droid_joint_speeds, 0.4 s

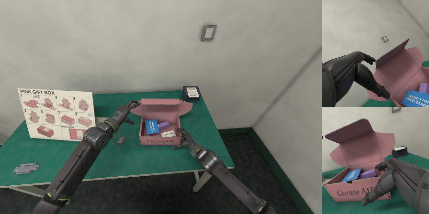R joints 0 32 -34 101 5 -7 85, 484 -78 86, 32 83 -46, 95 -25 20, 81, tips 13 -10 103, 20 89 104, 5 90 105, -8 34 55, -17 33 50. L joints 4 29 -16 117 35 -25 3, 535 126 230, 61 -43 -67, -63 24 -73, 81, tips 13 11 103, 20 -89 104, 5 -88 105, -8 -34 55, -18 -32 50. Torso joints 809. Base. Camera 131 2 682, 70 0 -71, 0 -100 0

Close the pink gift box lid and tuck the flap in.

[0.01, 0.01, -0.01, -0.01, 0.01, 0.02, 0.00, 0.00, 0.000, 0.000, 0.000, 0.000, 0.000, 0.000, -0.002, 0.000, 0.003, 0.000, 0.000, 0.000, 0.000, 0.000, 0.000, 0.30, 0.45, -0.02, -0.58, 1.51, -0.32, -0.06, 0.00, 0.000, 0.000, 0.000, 0.000, 0.000, 0.000, 0.000, 0.000, 0.000, 0.000, 0.000, 0.000, 0.000, 0.000, 0.000, 0.002, 0.000, 0.000, 0.000]
